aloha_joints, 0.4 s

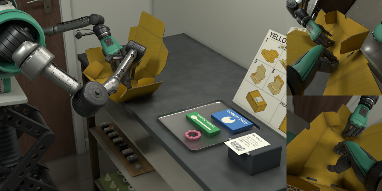R joints 47 28 -45 92 72 -76 -44, 483 -39 837, 1 -1 -100, 8 100 -1, 54, tips 15 13 125, 21 84 125, 4 80 125, -13 82 122, -28 85 109. L joints 41 39 -37 100 75 -74 -59, 498 114 855, 21 0 -98, 0 100 0, 0, tips 14 -37 124, 22 -49 125, 4 -51 123, -13 -51 122, -27 -51 109. Torso joints 250. Base. Camera -190 -1657 1679, 37 81 -45, 90 -44 -3
[0.722, 0.674, -0.649, 1.739, 1.305, -1.284, -1.023, 0.00, 0.014, -0.037, 0.124, 0.022, -0.049, 0.125, 0.004, -0.051, 0.123, -0.013, -0.051, 0.122, -0.027, -0.051, 0.109, 0.819, 0.491, -0.789, 1.611, 1.254, -1.329, -0.771, 0.56, 0.015, 0.013, 0.125, 0.021, 0.084, 0.125, 0.004, 0.080, 0.125, -0.013, 0.082, 0.122, -0.028, 0.085, 0.109, 0.250, 0.000, 0.000, 0.000]

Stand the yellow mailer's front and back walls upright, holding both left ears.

[0.668, 0.685, -0.654, 1.745, 1.281, -1.219, -1.062, 0.00, 0.018, -0.065, 0.112, 0.019, -0.034, 0.118, 0.005, -0.047, 0.121, -0.012, -0.045, 0.119, -0.028, -0.049, 0.109, 0.810, 0.488, -0.797, 1.588, 1.246, -1.319, -0.788, 0.56, 0.015, 0.013, 0.125, 0.021, 0.082, 0.125, 0.004, 0.080, 0.125, -0.012, 0.082, 0.122, -0.027, 0.085, 0.109, 0.249, 0.000, 0.000, 0.000]
